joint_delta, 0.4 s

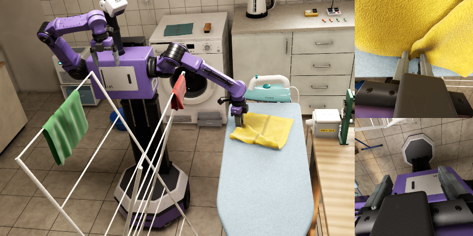R joints 157 13 81 88 18 -124 119, 283 30 1279, 0 0 -100, 0 -100 0, 94. L joints 131 19 -67 105 62 -57 -9, 235 639 902, -7 2 -100, 96 -27 -7, 22. Torso joints 726. Camera 1804 747 2028, -80 -22 -56, -18 98 -12

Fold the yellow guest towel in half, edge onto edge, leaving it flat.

R500500500499501499500500 L553454438495470412547510
